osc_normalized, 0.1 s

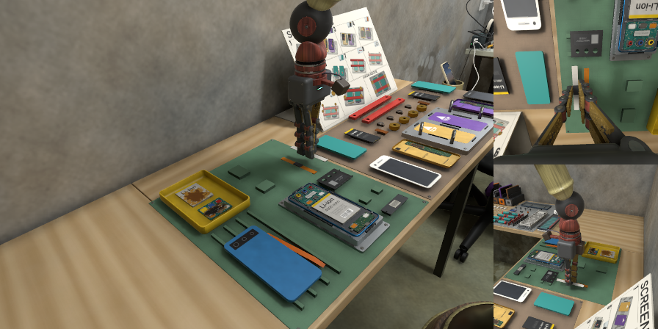R 616 -5 43, 1 0 -100, 46 89 0, 12. Camera 479 691 437, 34 -78 -52, -93 -35 -9

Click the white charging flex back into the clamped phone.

[-0.070, 0.119, 0.012, 0.000, 0.000, 0.000, 0.86]
